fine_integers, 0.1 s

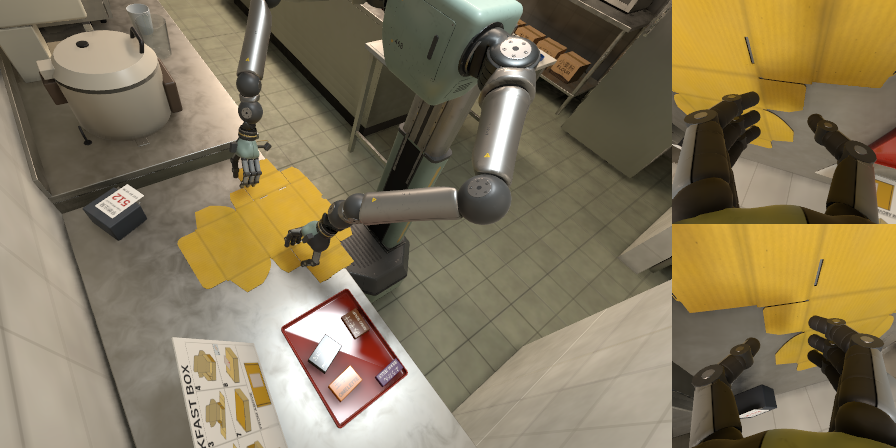R 588 -178 869, 34 29 -90, -17 95 24, 56, tips 0 -38 145, 23 36 146, 0 36 146, -23 36 146. L 562 173 867, 37 -23 -90, 4 97 -23, 55, tips 0 37 145, 23 -36 147, 0 -36 147, -23 -36 147. Base. Camera 868 598 1780, -42 -41 -81, -82 55 15
58777,-17791,86917,-1780,27418,3890,5624,0,-3791,14517,2303,3602,14642,0,3602,14642,-2303,3603,14642,56194,17268,86705,-90,27408,-3365,5541,0,3743,14475,2303,-3611,14650,0,-3568,14653,-2303,-3588,14661,0,0,0

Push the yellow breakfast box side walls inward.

58548,-17539,85324,-1787,27420,3890,5671,0,-3763,14513,2303,3622,14645,0,3623,14645,-2303,3623,14645,55997,17157,85116,-93,27409,-3360,5612,0,3749,14466,2303,-3537,14689,0,-3517,14681,-2303,-3629,14667,0,3,0
